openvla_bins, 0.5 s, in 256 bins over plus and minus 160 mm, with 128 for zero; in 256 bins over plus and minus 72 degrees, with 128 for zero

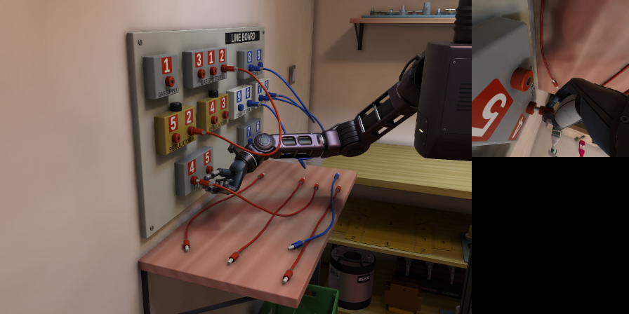R -76 66 1148, -78 -1 -62, -4 100 4, 2, tips 10 30 104, 13 50 105, 5 38 52, -9 36 47, -18 35 43. Base. Camera 547, 0 -95 -30

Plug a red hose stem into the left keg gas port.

126 127 129 127 128 125 0 129 128 128 128 127 128 128 128 128 128 128 128 128 128 128 128 128 128
